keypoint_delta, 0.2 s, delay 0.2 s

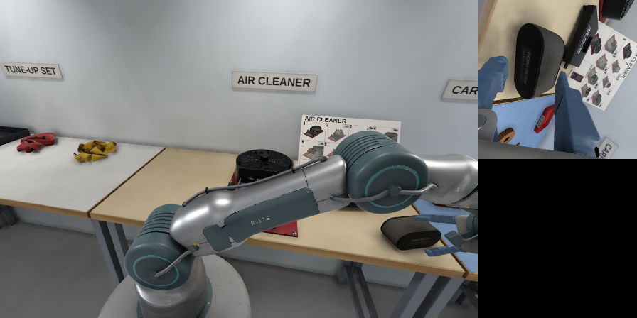R 545 435 493, -13 58 80, -9 -81 58, 77. Base. Camera 536, 1 45 89, 100 -2 0

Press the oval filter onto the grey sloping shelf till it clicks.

R490465565516541402507582469
